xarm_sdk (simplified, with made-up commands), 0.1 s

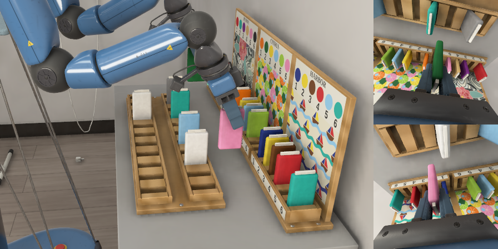R 575 -312 994, 42 0 -91, 1 100 0, 20. L 554 10 1038, 42 0 -91, 0 100 0, 20. Base. Camera 311 -1162 1412, 16 88 -44, 99 -16 3
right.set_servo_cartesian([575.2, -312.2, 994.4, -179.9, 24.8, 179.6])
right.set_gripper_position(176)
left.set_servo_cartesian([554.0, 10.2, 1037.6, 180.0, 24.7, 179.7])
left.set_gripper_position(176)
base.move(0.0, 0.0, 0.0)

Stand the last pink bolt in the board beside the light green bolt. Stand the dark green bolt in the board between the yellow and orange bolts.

right.set_servo_cartesian([602.8, -277.4, 998.4, -180.0, 24.9, 179.6])
right.set_gripper_position(0)
left.set_servo_cartesian([584.9, -30.3, 1043.6, 180.0, 24.7, 179.7])
left.set_gripper_position(0)
base.move(0.0, 0.1, 0.0)
